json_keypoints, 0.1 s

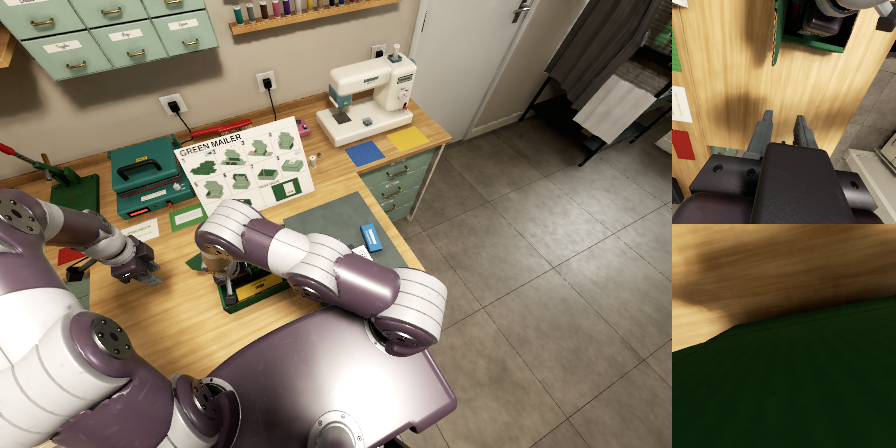R 433 124 23, 17 -1 -99, 0 -100 1, 57. L 446 292 212, -1 -1 -100, -100 -1 1, 32. Base. Camera 5 -28 872, 48 -23 -84, -43 -90 0
{"right": {"points": [413.5, 125.1, 141.3, 433.2, 162.7, 22.7, 433.6, 86.1, 23.2]}, "left": {"points": [446.2, 293.2, 331.9, 419.6, 292.2, 212.0, 471.6, 292.7, 211.7]}, "base": [0.0, 0.0, 0.000]}

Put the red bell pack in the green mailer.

{"right": {"points": [412.0, 125.0, 156.4, 430.7, 166.4, 37.8, 431.1, 82.9, 38.1]}, "left": {"points": [447.1, 293.4, 331.3, 420.4, 292.3, 211.4, 472.3, 292.9, 211.1]}}
